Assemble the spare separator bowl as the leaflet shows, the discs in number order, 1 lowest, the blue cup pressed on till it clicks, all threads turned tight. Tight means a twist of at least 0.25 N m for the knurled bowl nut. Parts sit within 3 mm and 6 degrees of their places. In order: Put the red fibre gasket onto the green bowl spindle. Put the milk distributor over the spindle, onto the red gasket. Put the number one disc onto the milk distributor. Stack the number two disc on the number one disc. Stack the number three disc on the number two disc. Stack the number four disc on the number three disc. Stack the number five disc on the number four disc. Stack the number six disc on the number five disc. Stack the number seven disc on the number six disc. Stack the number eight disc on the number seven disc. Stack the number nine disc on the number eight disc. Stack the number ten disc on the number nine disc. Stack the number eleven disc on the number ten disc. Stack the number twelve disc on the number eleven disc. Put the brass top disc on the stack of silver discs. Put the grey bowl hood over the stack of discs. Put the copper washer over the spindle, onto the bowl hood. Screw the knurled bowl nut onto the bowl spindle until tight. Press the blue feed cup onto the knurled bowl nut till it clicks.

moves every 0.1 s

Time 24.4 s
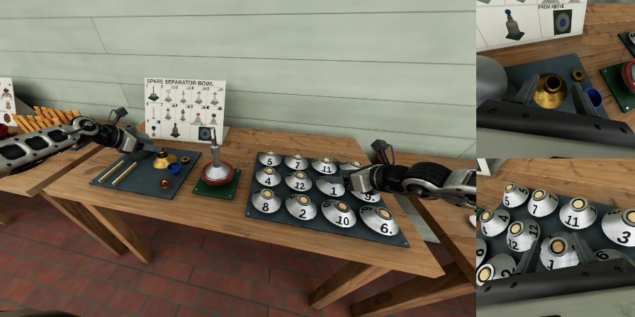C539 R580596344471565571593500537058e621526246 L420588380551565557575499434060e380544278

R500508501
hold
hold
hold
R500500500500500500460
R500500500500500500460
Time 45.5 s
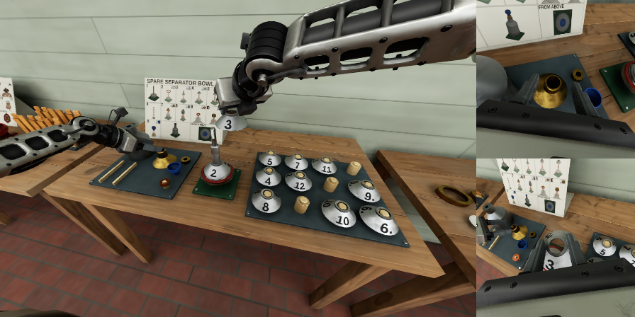C539 R492542356472565571593500537038e567493279 L420588380551565557575499434060e380544278

R459513497
R476519498
R491520499
R500513500
R500505500
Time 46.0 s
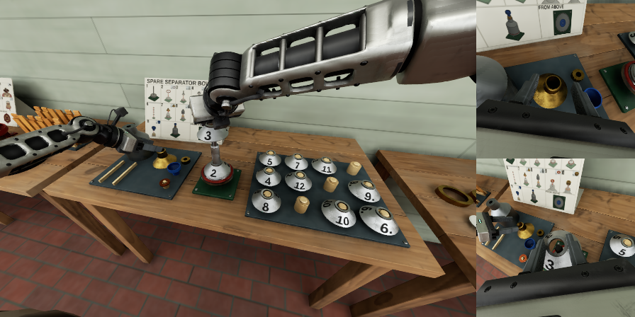C539 R480550355472565571593500537038e557497283 L420588380551565557575499434060e380544278

hold
hold
R501512500
R502525500500500499500e497506504
R501533499
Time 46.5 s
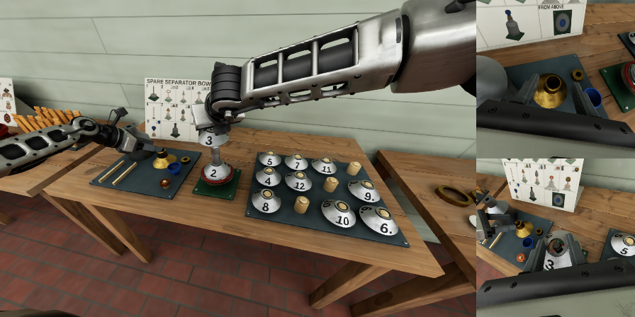C539 R481556355472565571593500537038e557499284 L420588380551565557575499434060e380544278

R500533499
R500528500
R501521500
R500520500
R500525500e497513504
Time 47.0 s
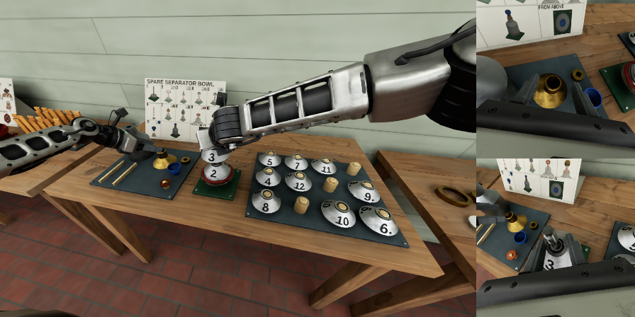C539 R481569355472565571593499537038e556506287 L420589380551565557575499434060e380544278

R500530500e496516505
R500532500e497520506
R500526500e498518505
R500518499e499512503
R500508499e499505501
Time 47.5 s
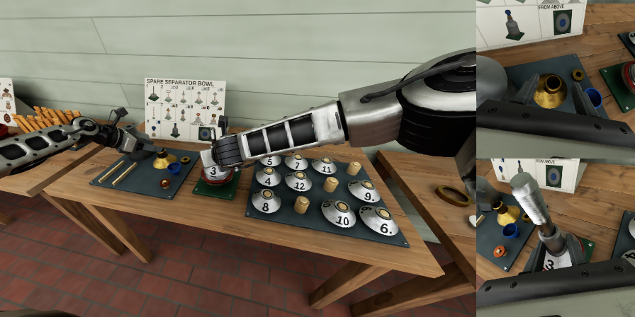C539 R481584355472565571593499537038e554515289 L420588380551565557575499434060e380544278

R500502500
hold
hold
R500500500500500500519
hold
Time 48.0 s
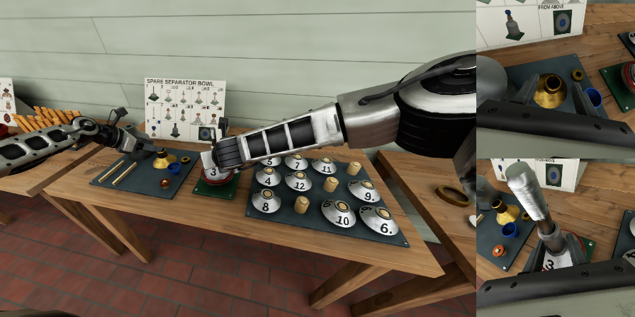C539 R481584355472565571593499537040e554515289 L420588380551565557575499434060e380544278

hold
hold
R503498495
R507495484
R516492476 L500500500
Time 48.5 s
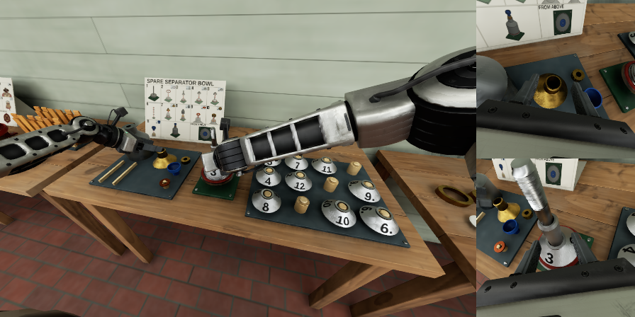C539 R483583350472565571593499537057e557513289 L420588380551565557575499434060e380544278

R527492473e530484493
R538497482e536489492
R547505499e539499492
R551511512e540505491
R552512516e540508489
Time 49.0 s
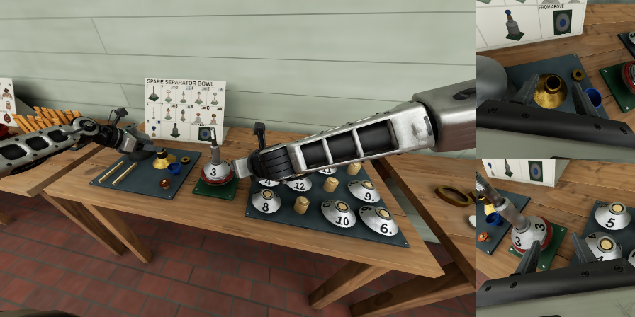C539 R506584347472565571593499537057e576510285 L420588380551565557575499434060e380544278

R551512516e541517488
R549512516500500501500e542524486
R543510514e534520486
R532507510e523515489
R519504506e514511493
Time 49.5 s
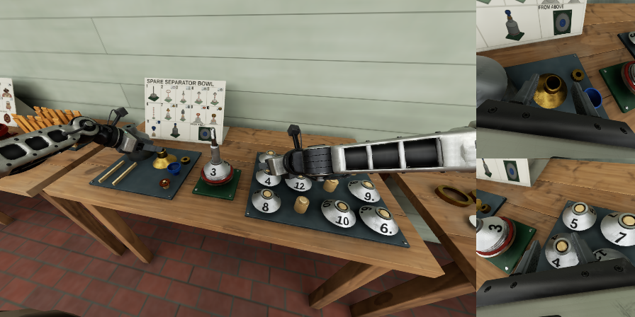C539 R527589353471564571593500538057e594520278 L420588380551565557575499434060e380544278

R508501503e506506497
hold
R500500500
hold
R499505501
R497514504
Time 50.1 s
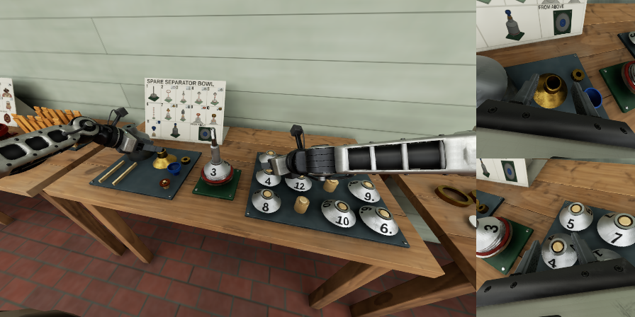C539 R529590354471564571593500537057e596522277 L420588380551565557575499434060e380544278

R497519505
R498517504
R499511502
R499505500
hold
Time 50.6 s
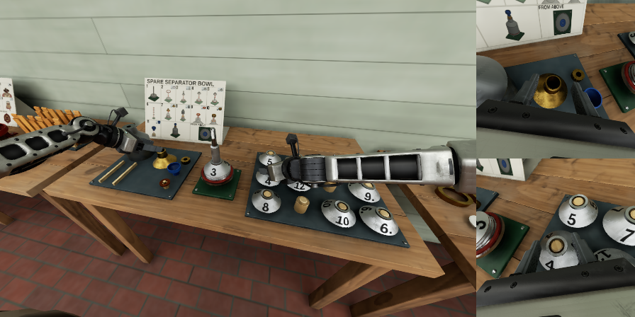C539 R528597356471564571593500537057e595528279 L420588380551565557575499434060e380544278

hold
R500500500500501500460
R500500500500501500460
R500500500500500500460
R500500500500500500490
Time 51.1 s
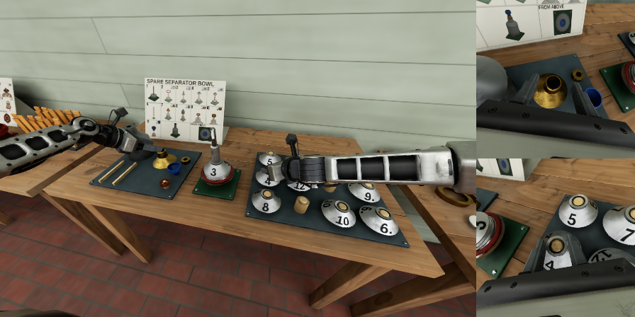C539 R528597356472564571593500537038e595529279 L420588380551565557575499434060e380544278

R501498500500500500490
R500488500500500500490e500486499
R499475500e498476499
R495464500e496468498
R490458499
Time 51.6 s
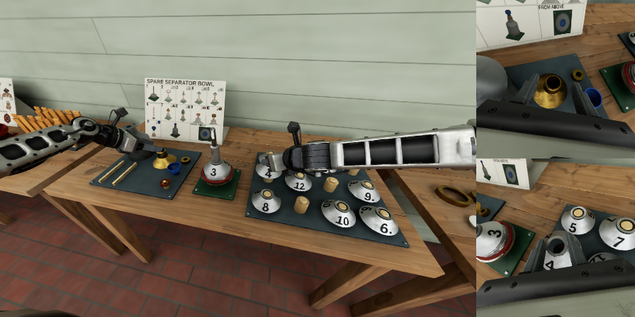C539 R527588356472564571593500537038e594520278 L420588380551565557575499434060e380544278

R483454499
R477452499e482464499
R473452500e478463499
R473452500
R474452500
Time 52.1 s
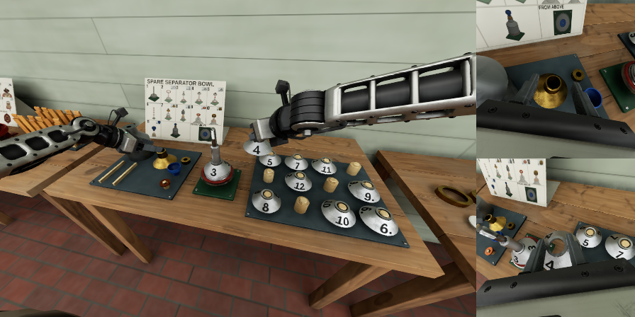C539 R514560356472564571593500537038e585501277 L420589380551565557575499434060e380544278

R473453499
R469456499e475477497
R464461499e470480499
R457473499
R451488499
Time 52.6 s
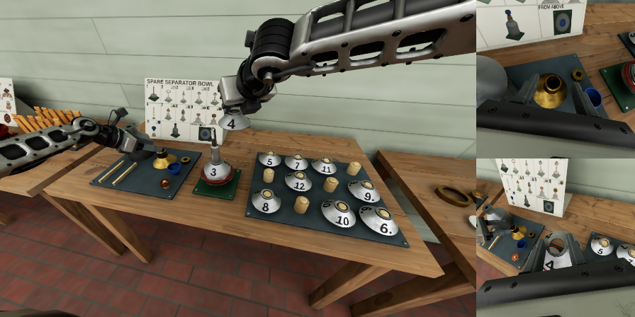C539 R494541355472565571593500537038e571491277 L420588380551565557575499434060e380544278

R453505499
R461518499
R478523500
R493522500e491506504
R500514500
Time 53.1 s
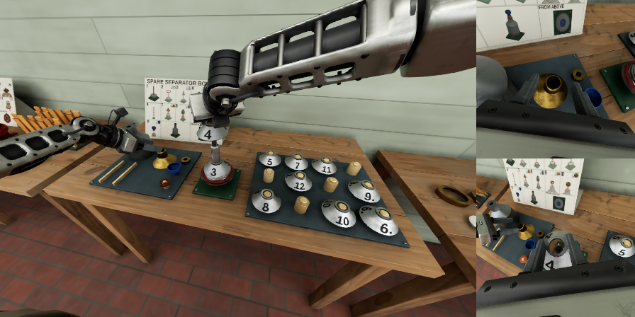C539 R481549355472564571593500537038e556495281 L420588380551565557575499434060e380544278

hold
hold
hold
R501511500
R502524499500500499500
R501533499
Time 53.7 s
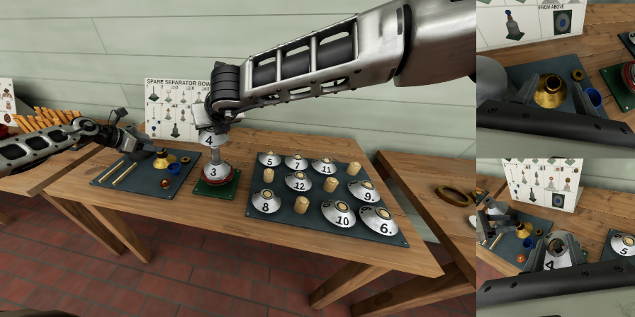C539 R481555355472565571593500537038e556497283 L420588380551565557575499434060e380544278

R500534499
R500528499
R500521500e497509504
R500519500e497509504
R500522500e498513505
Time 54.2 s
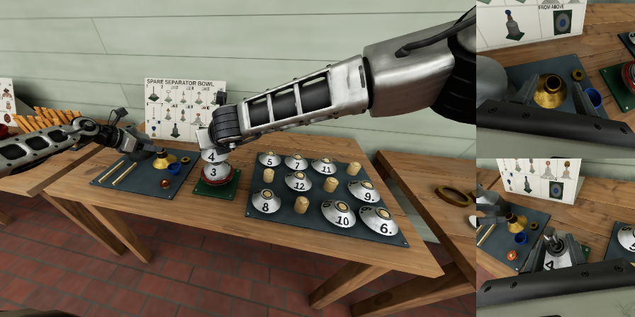C539 R481570355472565571593499537038e554504286 L420588380551565557575499434060e380544278

R501527500e498517506
R500530500e497519506
R500525500e498516505
R500516500e499510503
R501508500
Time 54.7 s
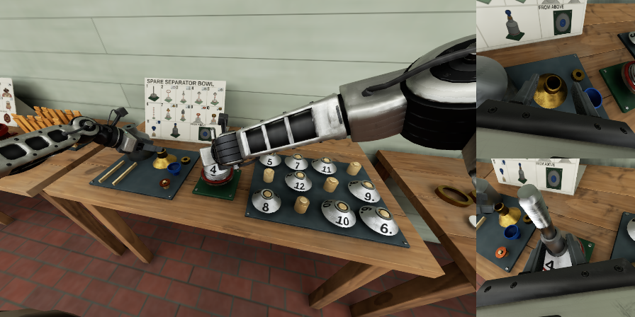C539 R481582355472565571593499537038e553512289 L420588380551565557575499434060e380544278

R500503499
hold
hold
R500500500500500500519
hold
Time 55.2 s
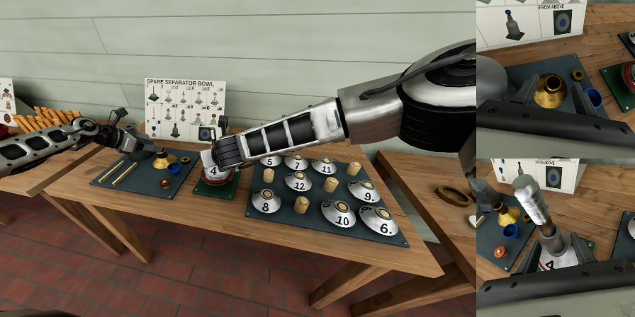C539 R481583355472564571593499537057e553512289 L420588380551565557575499434060e380544278

R500500500
hold
R502498495
R506495486
R514492479
R523491475e527484493
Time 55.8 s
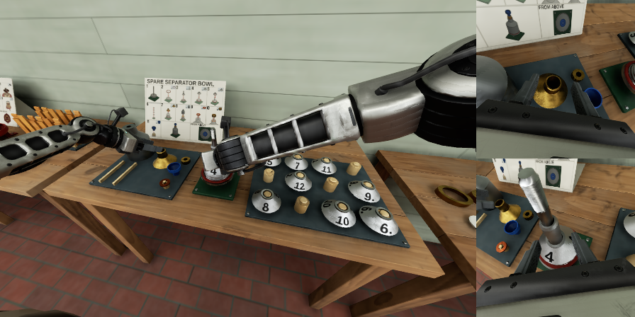C539 R483582351472564571593499537057e558510288 L420589380551565557575499434060e380544278

R531495488e529488493
R536502510e528498495
R538508527e525505497
R539510533e521508498
R539509533e522512498
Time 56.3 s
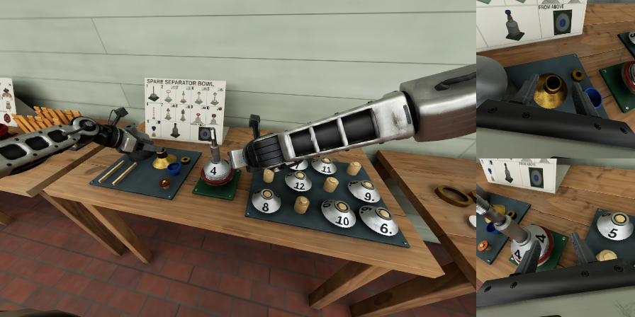C539 R503582355472564571593499537057e571509285 L420588380551565557575499434060e380544278

R539509532e523517498
R539509532e521519498
R539509532e517518498
R538509531e514520499
R536509530499500500500e511521499
